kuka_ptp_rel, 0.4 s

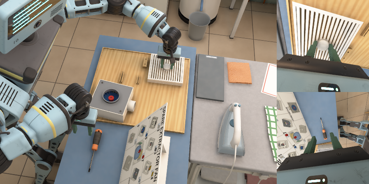R joints -19 125 63 122 118 -88 -33, 388 -257 290, 0 0 -100, -100 -5 0, 46. L joints 115 35 -111 59 -78 74 -64, 630 341 56, 0 1 -100, -100 -8 0, 39. Torso joints 433. Base. Camera 686 -894 1434, -9 60 -80, 98 21 4

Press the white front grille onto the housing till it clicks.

R: PTP_REL {A1 -0.04, A2 -0.01, A3 -0.03, A4 -0.12, A5 -0.04, A6 -0.02, A7 -0.12}
L: PTP_REL {A1 6.33, A2 3.78, A3 0.35, A4 15.96, A5 -1.43, A6 3.11, A7 10.50}
L: GRIP(29.4)
